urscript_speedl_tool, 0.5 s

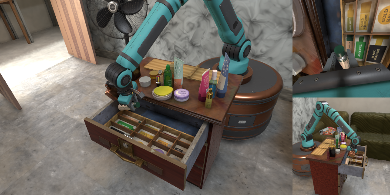R -107 573 726, 14 94 32, -37 35 -86, 35. Camera 1152, -5 59 80, 100 8 0

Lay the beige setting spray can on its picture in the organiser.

speedl(in_tool([0.000, 0.013, 0.026, 0.02, -0.02, -0.01]), a=5)
rq_move(183)
